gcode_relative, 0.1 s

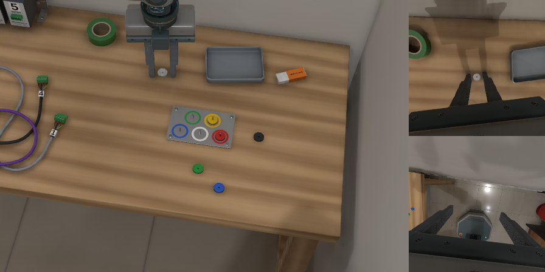R 634 53 295, 0 0 -100, 0 -100 0, 128. L 336 706 13, 0 0 -100, 98 17 0, 31. Camera 516 -110 1152, -5 51 -86, 99 15 3

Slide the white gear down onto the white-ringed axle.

T2 G91 G1 X0.0 Y0.0 Z0.0 A0.0 B0.0 C0.0 S13.6
